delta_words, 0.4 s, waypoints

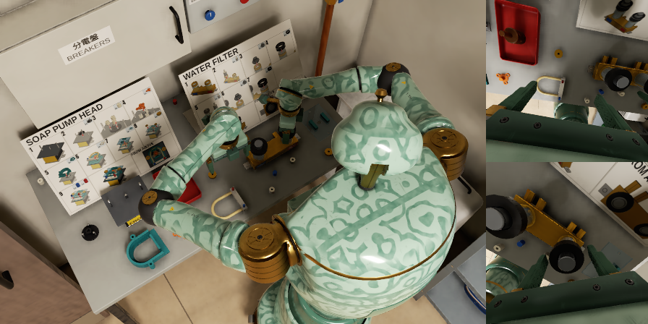R 113 1411 871, 0 100 0, 14 0 99, 76. L -74 1343 721, 0 100 0, 87 0 49, 110. Base. Camera 1502, -2 88 47, 100 2 0

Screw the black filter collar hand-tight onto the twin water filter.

R up 5 away 1 tipaway 0 open 34 L right 0 B500500500
